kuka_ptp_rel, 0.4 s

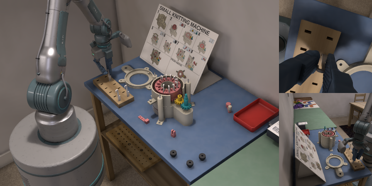R joints -32 28 121 0 30 124, 419 241 78, 1 0 -100, 100 -3 1, 12. Torso joints 145. Base. Camera -309 -1098 1160, 43 64 -63, 79 -61 -8

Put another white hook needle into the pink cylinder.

PTP_REL {A1 2.68, A2 -5.92, A3 -0.08, A4 0.24, A5 5.99, A6 -11.21}
GRIP(0.0)
